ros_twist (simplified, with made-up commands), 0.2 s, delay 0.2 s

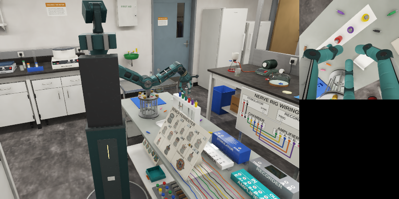R 236 -629 285, 0 -19 -98, -58 80 -15, 29, tips 0 -23 152, 20 12 153, -20 11 152. Base. Camera -1281 -108 875, 91 -13 -38, -15 -99 -2

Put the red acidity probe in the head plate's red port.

twist: {linear: {x: 0.029, y: -0.025, z: -0.059}, angular: {x: -0.08, y: 0.03, z: -0.01}}
gripper: {position: 0.030}
thumb: {thumb_x: 0.000, thumb_y: 0.000, thumb_z: 0.000}
index: {index_x: 0.000, index_y: 0.000, index_z: 0.000}
middle: {middle_x: 0.000, middle_y: 0.000, middle_z: 0.000}
cmd_vel: {linear: {x: 0.000, y: 0.000}, angular: {z: 0.00}}
